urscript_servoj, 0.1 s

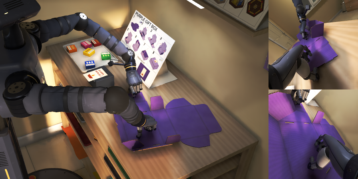R joints 98 20 -144 94 19 -16 97, 544 -76 -1, 1 0 -100, 74 67 1, 28, tips 15 17 107, 16 77 108, 7 43 74, -10 40 66, -21 39 60. L joints 78 44 -116 69 -19 48 74, 538 195 6, 1 -25 -97, -4 97 -25, 30, tips 16 -15 108, 16 -77 108, 6 -44 74, -10 -40 66, -22 -39 60. Torso joints 706. Base. Camera 264 -1206 1178, 16 77 -62, 98 -20 0
servoj([1.7069, 0.3517, -2.5215, 1.6411, 0.3403, -0.2712, 1.6907]) # right
rq_move(180) # right
set_thumb([0.015, 0.017, 0.107]) # right
set_index([0.016, 0.077, 0.108]) # right
set_middle([0.007, 0.043, 0.074]) # right
set_ring([-0.010, 0.040, 0.066]) # right
set_little([-0.021, 0.039, 0.060]) # right
servoj([1.3541, 0.7639, -2.0179, 1.2098, -0.3390, 0.8398, 1.2959]) # left
rq_move(175) # left
set_thumb([0.016, -0.015, 0.108]) # left
set_index([0.016, -0.077, 0.108]) # left
set_middle([0.006, -0.044, 0.074]) # left
set_ring([-0.010, -0.040, 0.066]) # left
set_little([-0.022, -0.039, 0.060]) # left
set_torso([0.706])
set_base([0.000, 0.000, 0.0000])

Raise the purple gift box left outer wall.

servoj([1.6581, 0.3506, -2.5181, 1.5979, 0.3212, -0.2479, 1.6829]) # right
rq_move(166) # right
set_thumb([0.012, 0.014, 0.109]) # right
set_index([0.015, 0.083, 0.112]) # right
set_little([-0.021, 0.039, 0.059]) # right
servoj([1.3149, 0.7868, -1.9360, 1.1868, -0.2628, 0.9226, 1.2354]) # left
rq_move(188) # left
set_thumb([0.016, -0.020, 0.106]) # left
set_index([0.016, -0.076, 0.107]) # left
set_ring([-0.010, -0.040, 0.067]) # left
set_little([-0.021, -0.039, 0.060]) # left
set_torso([0.705])
set_base([0.000, 0.000, 0.0006])
